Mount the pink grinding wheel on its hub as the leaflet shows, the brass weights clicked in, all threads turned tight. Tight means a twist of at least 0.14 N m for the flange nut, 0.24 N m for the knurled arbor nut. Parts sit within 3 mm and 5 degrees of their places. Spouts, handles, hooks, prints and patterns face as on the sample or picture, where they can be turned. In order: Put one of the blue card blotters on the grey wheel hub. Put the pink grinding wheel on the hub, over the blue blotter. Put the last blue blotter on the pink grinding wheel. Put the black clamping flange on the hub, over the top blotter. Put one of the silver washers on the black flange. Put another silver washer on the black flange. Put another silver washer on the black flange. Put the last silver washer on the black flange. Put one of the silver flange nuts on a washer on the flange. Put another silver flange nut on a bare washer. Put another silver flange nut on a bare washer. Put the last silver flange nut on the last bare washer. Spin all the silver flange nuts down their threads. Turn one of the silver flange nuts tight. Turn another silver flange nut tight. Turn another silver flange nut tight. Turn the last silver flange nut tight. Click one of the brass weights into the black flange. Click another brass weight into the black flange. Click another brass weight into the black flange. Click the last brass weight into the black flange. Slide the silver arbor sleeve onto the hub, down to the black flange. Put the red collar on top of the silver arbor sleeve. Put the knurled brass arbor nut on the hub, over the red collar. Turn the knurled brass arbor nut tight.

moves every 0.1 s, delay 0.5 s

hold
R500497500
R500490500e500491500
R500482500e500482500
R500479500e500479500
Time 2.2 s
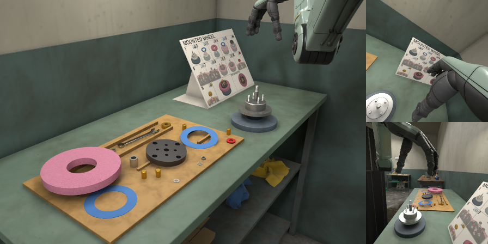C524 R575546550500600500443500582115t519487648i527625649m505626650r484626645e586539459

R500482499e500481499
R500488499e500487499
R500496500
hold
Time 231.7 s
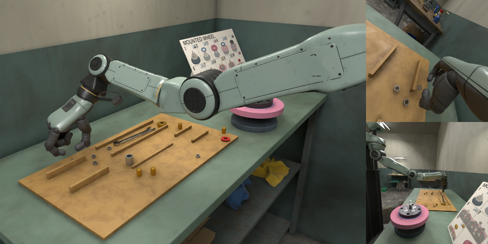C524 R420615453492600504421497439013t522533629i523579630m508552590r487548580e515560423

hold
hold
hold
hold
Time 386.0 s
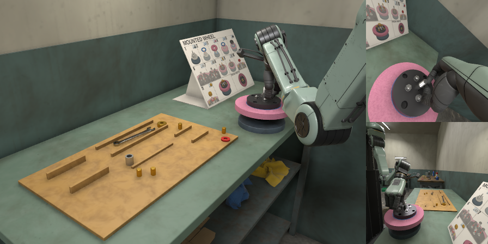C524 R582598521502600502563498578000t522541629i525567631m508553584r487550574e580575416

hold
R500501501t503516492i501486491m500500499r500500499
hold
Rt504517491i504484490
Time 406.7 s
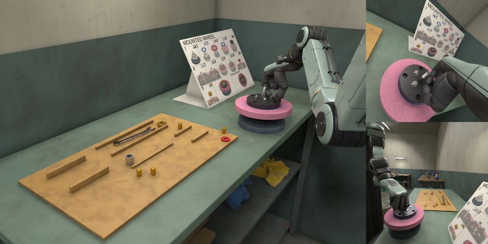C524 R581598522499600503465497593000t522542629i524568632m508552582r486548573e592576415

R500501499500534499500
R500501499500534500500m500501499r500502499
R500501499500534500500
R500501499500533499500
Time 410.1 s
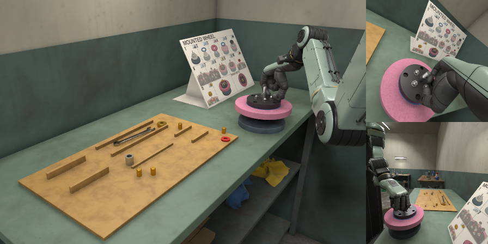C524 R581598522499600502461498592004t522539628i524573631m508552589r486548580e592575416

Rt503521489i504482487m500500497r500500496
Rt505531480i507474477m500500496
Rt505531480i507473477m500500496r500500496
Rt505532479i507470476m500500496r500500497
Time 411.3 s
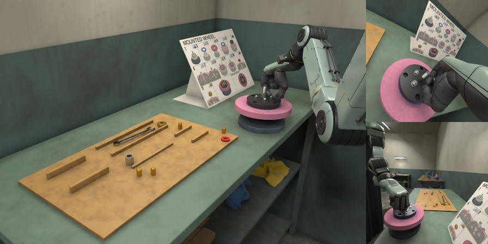C524 R581598522499600502461498592000t522542629i525568632m508552582r486549573e592575416

R500501499500534499500
R500501499500534500500
R501501499500533500500
R501501499500534500500
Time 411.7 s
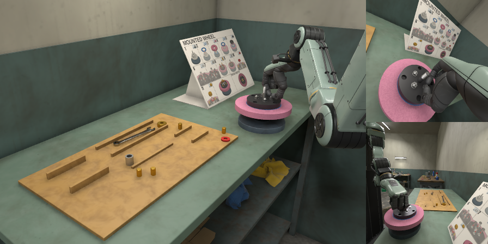C524 R581598522499600502478498598000t522542629i525568632m508552577r486550569e591576414

R501501499500529500500
R501501499500516499500
hold
Rt510532477i507469474r500501500
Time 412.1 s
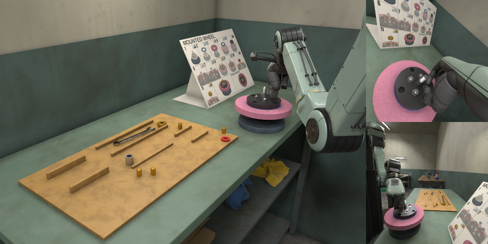C524 R581598521501600503527497596000t520542629i525568633m508554576r486551568e585577411

hold
hold
R500500500500500500500
hold
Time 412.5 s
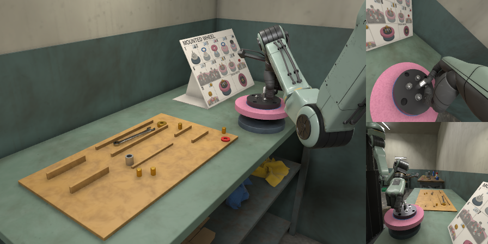C524 R581598521502600502557497582000t518542629i525569633m508554576r486551568e581576414

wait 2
R501501500t507524485i505476483
R501501500500497500500t502507496i501492496
R501501501500484500500t500499500i500501500
R501501501500471500500
R500501501500465500500t499499500i500502500
R500500501500464500500t500498500i500502500
R500500502500464500500t500496500i500504500m500500501r500500501
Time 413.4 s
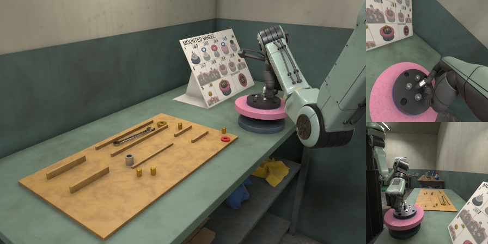C524 R581598521502600502557497582000t519542630i525568633m508554576r486552568e581576414

R499499502500464501500t501496500i499505499m500499506r500498505
R499499501500464501500t502498500m500498509r500499506
R500499501501476501500t502500499i499501498m500498509r500499506
R500499501501491501500t502501499i500500499m500500507r500499506
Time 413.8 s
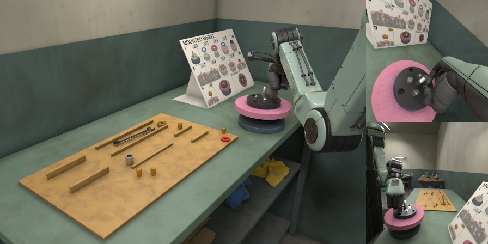C524 R581598521501600502522497597001t519541629i525569633m508554576r486552568e585577411

Rr500498505
R500500499t501501500m500500503r500498504
hold
hold
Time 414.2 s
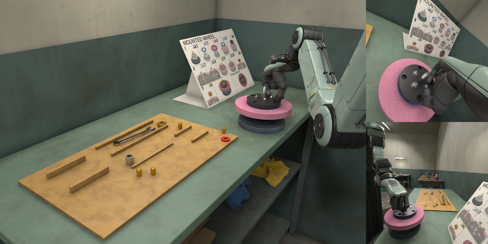C524 R581598522500600502468498595006t520538629i524574632m508553581r486550572e591576415

Rr500500501
hold
hold
R500494500t500499500
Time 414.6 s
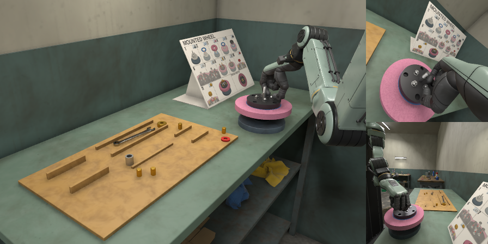C524 R581598522499600503461497592005t522539628i524574631m508553588r486549578e592575415

R500487500
R500477500
R499471500500499499500
R494475501500497495500
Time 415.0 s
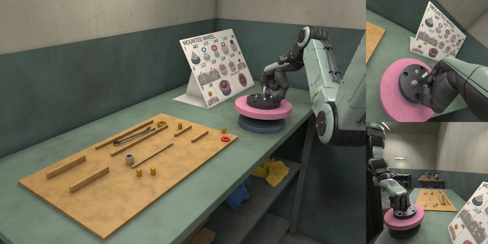C524 R581598522499600503461497592005t522539629i524574631m508552589r486548580e592575415

R489483501501494490500
R486492501503492487500
R486498501504492487500
R486502500504491487500
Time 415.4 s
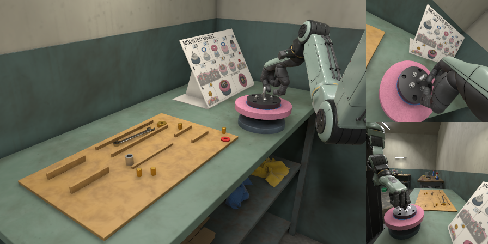C524 R581593522499600503461497592005t522538629i524574631m508552589r486548580e592574417

R486503500504491486500
R485504500505491486500
R485506500505491487500
R487513500505491489500
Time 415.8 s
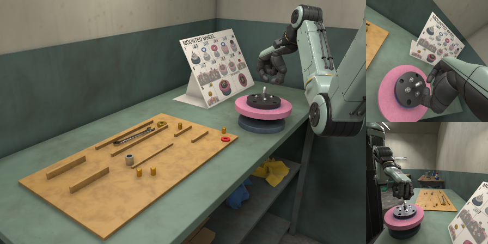C524 R578585522512599506453500589006t522538629i524574631m508552589r486548580e589572421

R490519500505492491500
R494518499503496494500
R497514499
R500508500
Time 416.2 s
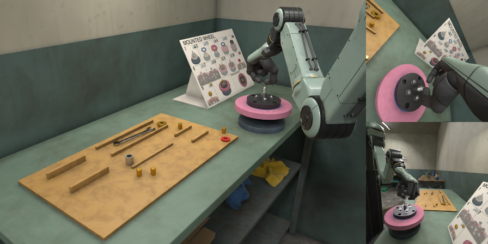C524 R573585523529595514444505583006t522538629i524574631m508552589r486548580e583573419

R500502500500499500500
R500500500
hold
hold
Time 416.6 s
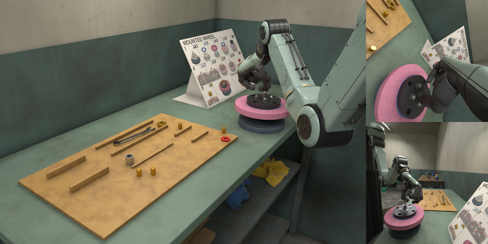C524 R568591523541588525435509576006t522538629i524574631m508552589r486548580e581576414

hold
hold
R501504500501501500500
R501508501
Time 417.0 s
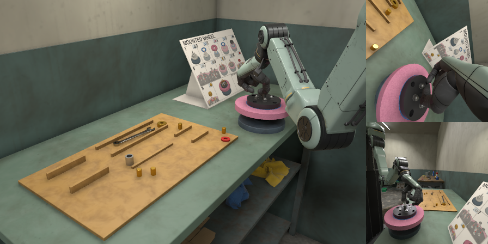C524 R568594523542587525434510575006t522538629i524574631m508552589r486548580e581576413

R500509500
R500508500
hold
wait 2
Rt500502500i500497500
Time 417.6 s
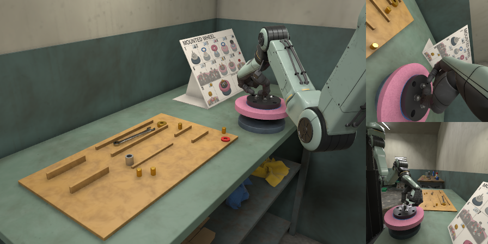C524 R568595523542587526435509576006t522538629i524574631m508552589r486548580e581577412

Rt501505500i501495500
Ri501495500
R500500500t500504500i500495500
Rt500498500i500498500
Rt501507496i502492496m500500499r500500499
